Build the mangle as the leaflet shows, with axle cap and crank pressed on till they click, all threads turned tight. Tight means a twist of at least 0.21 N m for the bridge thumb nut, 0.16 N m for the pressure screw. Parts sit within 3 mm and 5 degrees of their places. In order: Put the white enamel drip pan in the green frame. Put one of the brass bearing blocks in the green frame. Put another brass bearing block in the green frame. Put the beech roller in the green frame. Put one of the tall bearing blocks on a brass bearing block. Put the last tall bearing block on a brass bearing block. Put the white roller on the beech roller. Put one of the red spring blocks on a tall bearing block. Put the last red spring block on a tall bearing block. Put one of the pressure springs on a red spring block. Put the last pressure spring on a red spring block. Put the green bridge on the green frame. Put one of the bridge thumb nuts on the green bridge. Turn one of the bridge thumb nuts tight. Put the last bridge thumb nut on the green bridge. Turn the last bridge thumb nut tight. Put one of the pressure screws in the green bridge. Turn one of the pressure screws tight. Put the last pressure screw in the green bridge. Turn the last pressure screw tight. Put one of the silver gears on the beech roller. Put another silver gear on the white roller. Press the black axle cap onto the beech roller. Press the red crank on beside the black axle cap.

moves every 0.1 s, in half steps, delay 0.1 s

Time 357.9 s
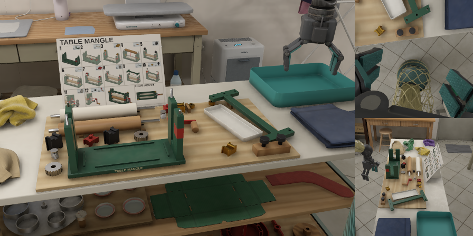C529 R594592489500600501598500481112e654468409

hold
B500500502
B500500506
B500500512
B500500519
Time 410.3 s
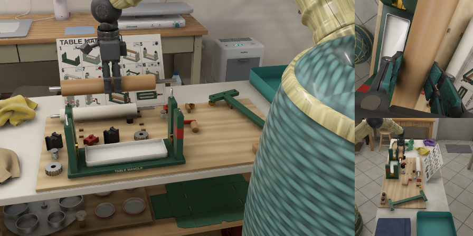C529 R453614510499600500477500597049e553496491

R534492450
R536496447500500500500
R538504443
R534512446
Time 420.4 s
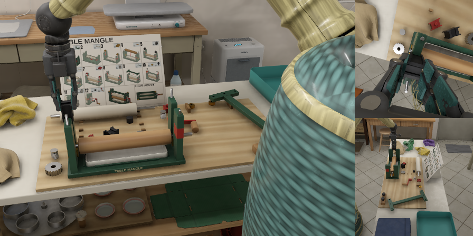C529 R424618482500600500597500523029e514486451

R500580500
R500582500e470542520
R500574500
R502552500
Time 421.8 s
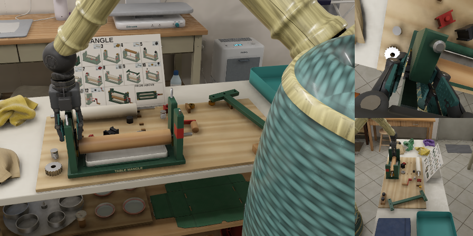C529 R424642481499600500597501523038e504499455

R500474500
R500448500
R500424500
R502416500500502500500
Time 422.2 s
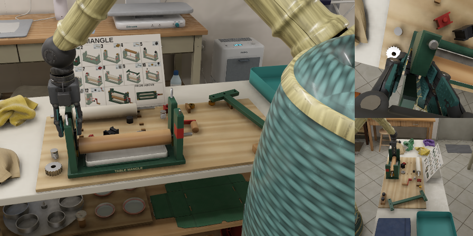C529 R424636482499600500597501523038e507496454

R506428501500508500500e531462488
R512450503500514500500e527470491
R529472509500518498500
R544488515500522498504
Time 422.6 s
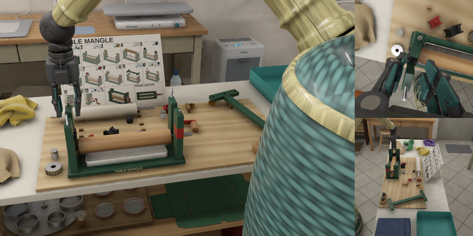C529 R425622482499600501598501519038e513487451

R555506524500528500500
R562522533500532500504
R566538545500538500500
R566546561500544500500
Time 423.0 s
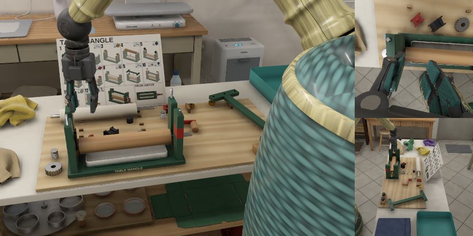C529 R437622487499600500600501497045e518483450

R557552574500546500500e498522532
R546554583500546498500e491534539
R531552589500546498500e483542540
R517546589502544500500e478546537
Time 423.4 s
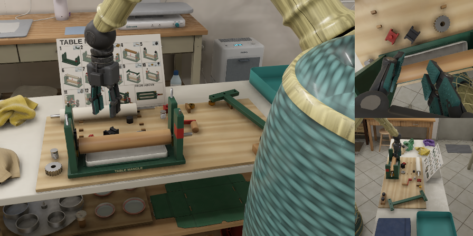C529 R449633502500600500593500464045e518488457

R505536572502534500500
R500524550502524500500
R499510526502514500500
R499502508
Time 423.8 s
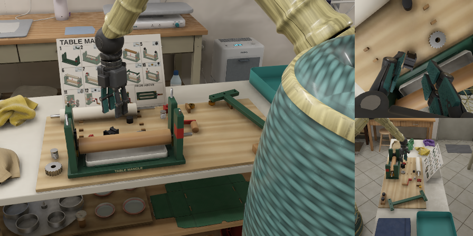C529 R451641518500600500580500440045e514497464

hold
hold
R490518485500498502500
R481540474
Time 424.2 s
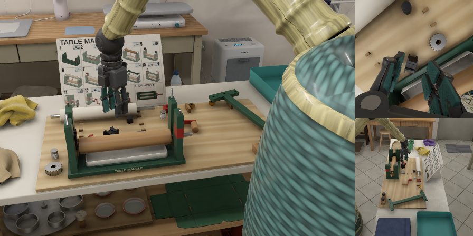C529 R451642520500600501579500438045e513497464

R481556474500498500500
R484560482
R493556489
R498546496
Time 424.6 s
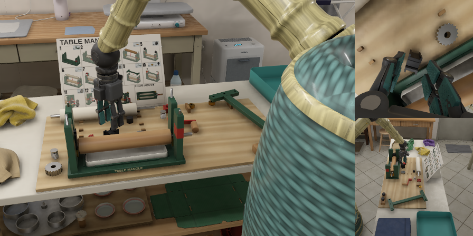C529 R447653515500600500580500439045e507504464

R500524500
hold
R500498498
R500498498500500502479
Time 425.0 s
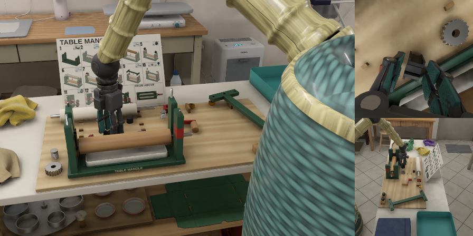C529 R447659515500600500580500439045e505508466

hold
hold
hold
hold
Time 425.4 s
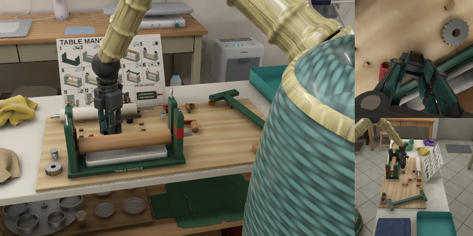C529 R447659514499600500580501439029e505508466

hold
R500480500500500500490
R502460500500498500500
R511446495500490500500e530462498
R525440491500482500500
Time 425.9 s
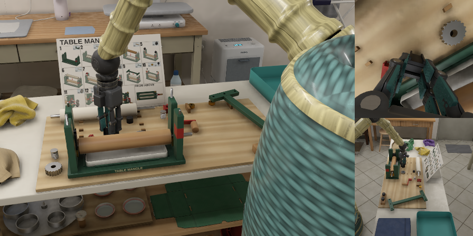C529 R447655515499600500580501440029e507505465

R545432489498474498500
R563428484498468498500
R570428480500468500500
R574432479500468500500
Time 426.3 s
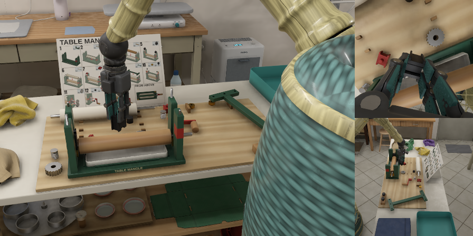C529 R456641512499600500590501456029e519492464

R574434479500468498500
R574436479498468498500e590444495
R576436479498466498500e596446495
R576434479500466498500e596450493
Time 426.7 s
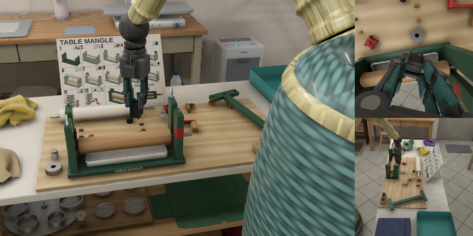C529 R472626507498600500598502479029e538478463

R576434479500468498500
R574438479500468498500
R566450482500472498500
R557460485498478498500
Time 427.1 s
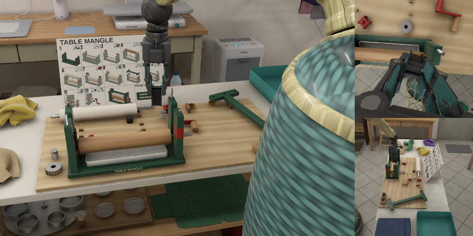C529 R489613503498600500600502504029e559467460

R547474486498482498500
R541490489500484498500
R527510493500488500500
R512524497500492500500
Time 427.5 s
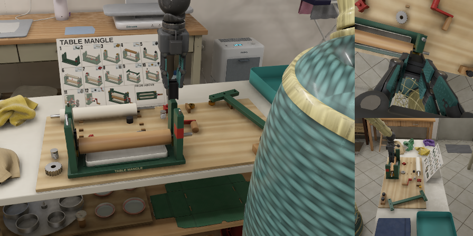C529 R500607500499600499598501519029e572463458

R504520498500496498500
R500508498
hold
hold
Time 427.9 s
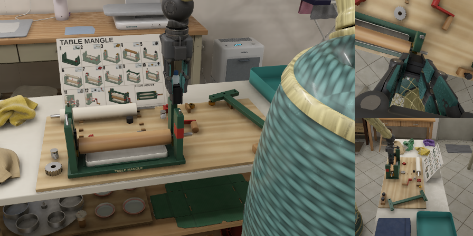C529 R501611500500600499597500523029e572464460

R500514502500500502500e499506510
R500532504e488512518
R500544502e476516519
R498552500502500500500e466520520
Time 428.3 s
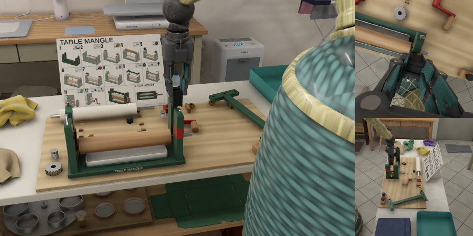C529 R502614500499600499597501523029e570465462

R500566498
R500578498
R500580500
R500572500
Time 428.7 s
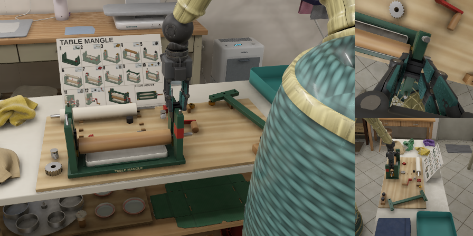C529 R501628500499600500597501523029e561471467

R500552498
R502534498
R502516498
hold
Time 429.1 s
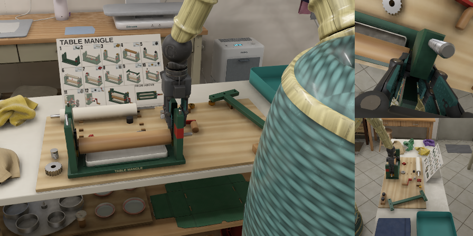C529 R501641500499600500597501523029e552478472

hold
R500498500500500500510
R500498500500500500508
hold
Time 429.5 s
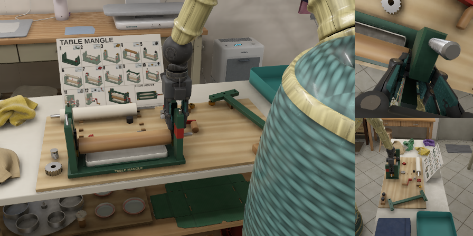C529 R502642500499600500597501523037e551478472

hold
R500496498
R498476498
R500452498e539474485
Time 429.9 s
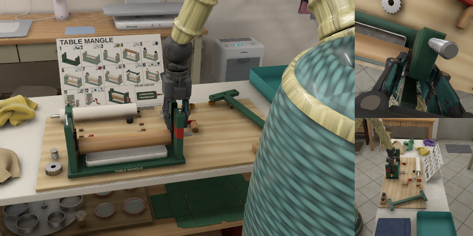C529 R502641500499600500597501523038e552478472

R502428498
R500418500
R496426500500508500500
R494442503500516500500
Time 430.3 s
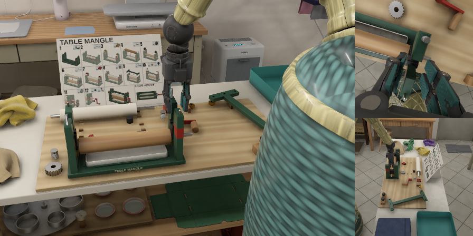C529 R502625500499600500598501522038e562471467

R485452512500522500500
R475456523500526500506
R462468535500528498500e479500494
R453480542500530498508
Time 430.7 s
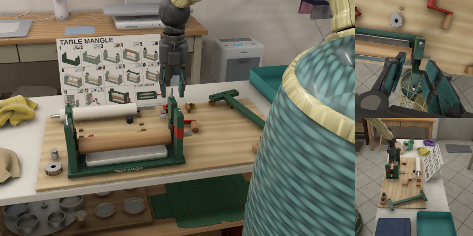C529 R498614504498600500600502505044e564466460

R451494544500530500500
R453502542500530500508
R447508547502534500500
R436516556502540502509
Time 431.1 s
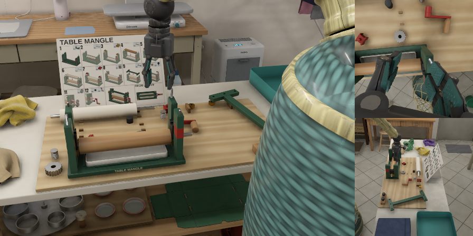C529 R487613513500600500598500481057e555469461

R427524565502544502500e426546519
R427528567500548500503e422554521
R427530567500548500500e420558518
R427530567502548502500e419562516
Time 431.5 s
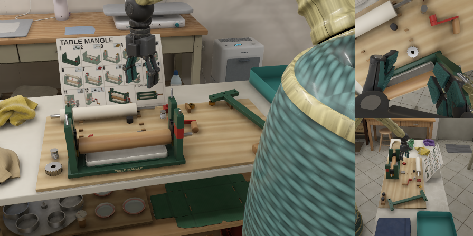C529 R472619527500600500586500449069e538479465

R425530565502548502500e423566515
R425530565502548502500e425572517
R427532567502548500500e427578517
R427532567502548500500e432584518
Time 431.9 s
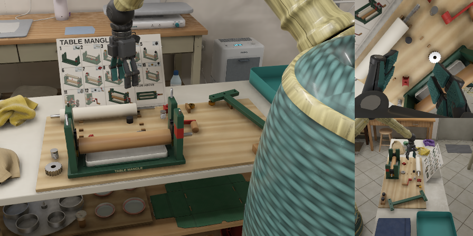C529 R455625542500600500562500421069e521494469

R425532565502546502500
R431530563502544502500
R446524551502536502500
R460516537502526502500
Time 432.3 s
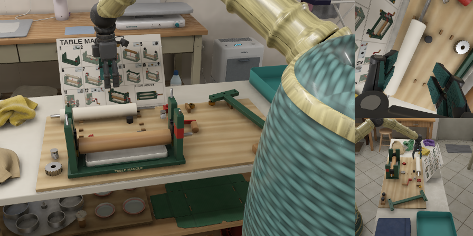C529 R440632556501600500532500405069e507514473

R482506518502514502500
R495500505
hold
R500498498502500500500
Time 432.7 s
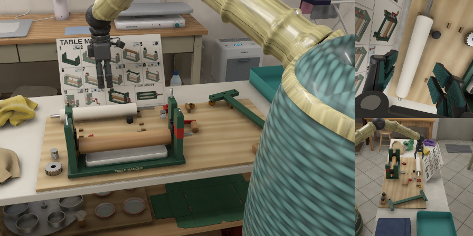C529 R436634559500600501523501403069e503522475

hold
R500502500
R492518497
R483540494
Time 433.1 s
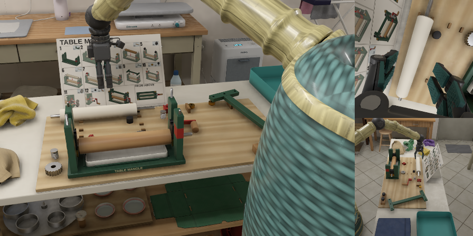C529 R436634560500600501523501403069e503522475

R473564493498500500500
R469576492
R475574495
R485564496
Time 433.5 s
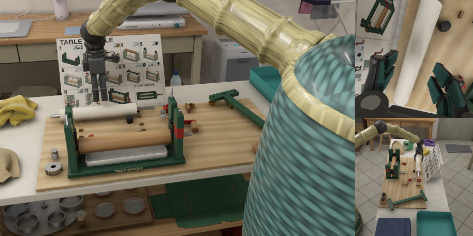C529 R430648558500600500523500403069e499532476

R494560497
R498558496
R500552498
R502542500
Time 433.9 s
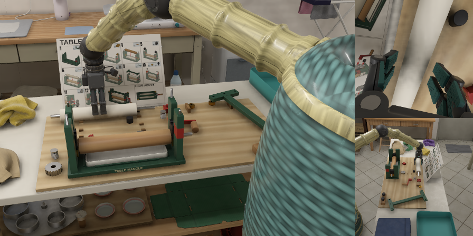C529 R429662558500600500523500403069e496543478

R502522498
R500504498
hold
R500498500500502500471
